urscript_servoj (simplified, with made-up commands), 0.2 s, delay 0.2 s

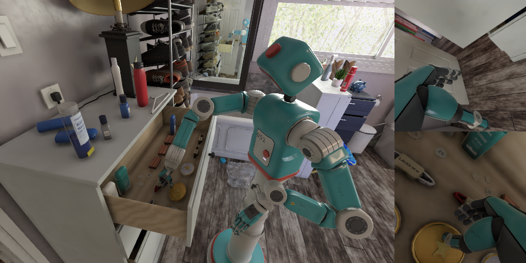R joints 94 15 -138 65 93 -44 108, 423 -105 49, -15 34 -93, 62 -70 -36, 26, tips 10 13 82, 14 49 83, 3 48 83, -8 49 80, -19 51 72. L joints -17 42 -21 141 2 -75 46, 229 147 61, 0 0 -100, -100 0 0, 63, tips 10 8 81, 14 -69 82, 3 -70 83, -8 -70 80, -19 -69 68. Torso joints 432. Camera 528 393 649, -34 -76 -55, -92 38 5
right: servoj([1.6361, 0.2544, -2.4068, 1.1298, 1.6147, -0.7759, 1.8817])
right: rq_move(152)
right: set_thumb([0.010, 0.013, 0.082])
right: set_index([0.014, 0.049, 0.083])
right: set_middle([0.003, 0.048, 0.083])
right: set_ring([-0.008, 0.049, 0.080])
right: set_little([-0.019, 0.051, 0.072])
left: servoj([-0.3030, 0.7325, -0.3725, 2.4688, 0.0277, -1.3097, 0.7983])
left: rq_move(0)
left: set_thumb([0.010, 0.008, 0.081])
left: set_index([0.014, -0.069, 0.082])
left: set_middle([0.003, -0.070, 0.083])
left: set_ring([-0.008, -0.070, 0.080])
left: set_little([-0.019, -0.069, 0.068])
set_torso([0.432])

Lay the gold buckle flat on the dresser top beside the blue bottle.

right: servoj([1.5618, 0.2659, -2.3600, 1.0869, 1.5499, -0.7767, 1.8690])
right: rq_move(153)
right: set_thumb([0.009, 0.013, 0.082])
left: servoj([-0.3043, 0.7317, -0.3738, 2.4646, 0.0255, -1.3054, 0.7985])
set_torso([0.433])
